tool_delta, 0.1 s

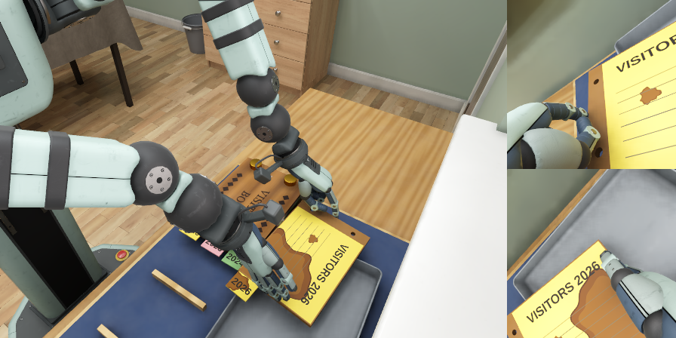R 63 458 323, 72 37 59, -2 85 -52, 27, tips 46 87 62, 22 121 81, 4 132 82, -16 125 77. L 114 533 458, -6 100 -7, -98 -4 18, 0, tips 27 -66 79, 23 -92 102, 4 -34 54, -8 -32 49. Base. Camera 595, 0 68 73, 100 -1 0

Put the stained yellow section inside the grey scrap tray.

R503488499503500500497t500500500i500501499m500493508r500495506 L505503491500500502500t500500500i505506502m500500500r500500500 B500500500
